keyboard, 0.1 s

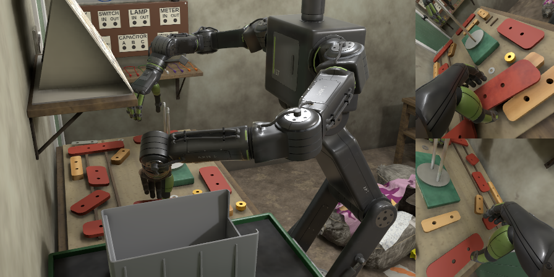R -199 512 1402, 0 100 0, -60 0 -80, 78, tips 14 0 124, 21 94 126, 4 93 125, -13 94 121, -28 93 108. L -112 591 972, 0 100 1, 15 1 -99, 71, tips 15 -4 125, 21 -90 126, 4 -89 126, -13 -89 122, -27 -89 109. Base. Camera 630, 0 40 92, 100 1 0

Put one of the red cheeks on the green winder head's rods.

L> a4 s1
